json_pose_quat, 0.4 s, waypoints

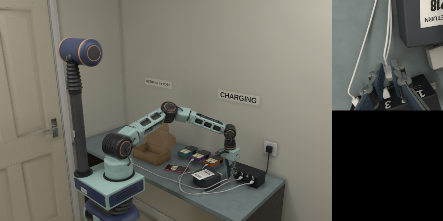R 625 -251 70, 9 -1 -100, 12 99 0, 15. Base. Camera -755 -1059 938, 69 66 -29, 69 -73 -1
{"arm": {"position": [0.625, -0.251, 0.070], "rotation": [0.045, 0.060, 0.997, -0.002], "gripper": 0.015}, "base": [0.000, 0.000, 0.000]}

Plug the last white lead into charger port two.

{"arm": {"position": [0.650, -0.238, 0.058], "rotation": [0.051, 0.000, 0.999, 0.004], "gripper": 0.000}}
